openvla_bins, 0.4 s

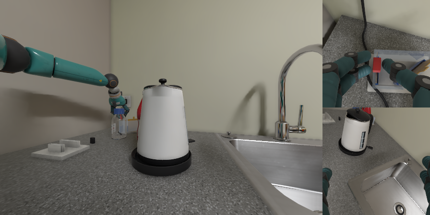R 275 -141 51, -41 42 81, 75 -36 56, 126, tips 0 -75 146, 12 74 147, -12 74 147. L -251 47 683, -1 76 65, 100 3 -2, 15, tips 0 17 146, 12 -15 147, -12 -15 147. Base. Head 46 0. Camera 154, 0 -100 0

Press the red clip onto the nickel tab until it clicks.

128 128 128 128 128 128 255 128 128 128 128 128 128 128 128 128 128 116 128 128 128 128 33 128 128 128 128 128 128 128 128 128 128 128 128 128 128
